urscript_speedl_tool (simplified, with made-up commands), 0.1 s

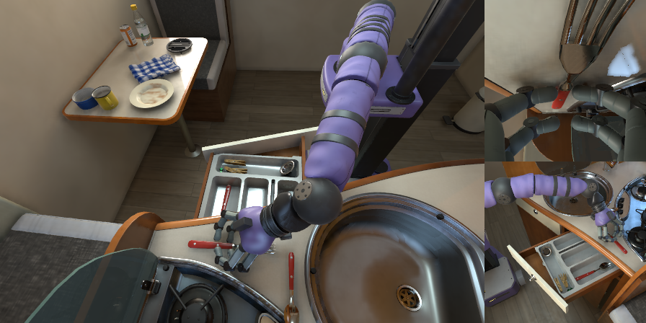R -82 511 125, -71 69 -10, 11 -4 -99, 14, tips 18 -15 131, 18 15 131, -18 14 131, -18 -14 130. Camera 1426, -6 82 57, 100 7 0

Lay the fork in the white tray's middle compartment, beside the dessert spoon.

speedl(in_tool([0.000, 0.000, 0.000, 0.00, -0.02, 0.00]), a=5)
rq_move(229)
set_thumb([0.000, -0.047, -0.001])
set_index([0.000, 0.042, -0.008])
set_middle([0.000, -0.017, 0.000])
set_ring([0.000, 0.016, 0.000])
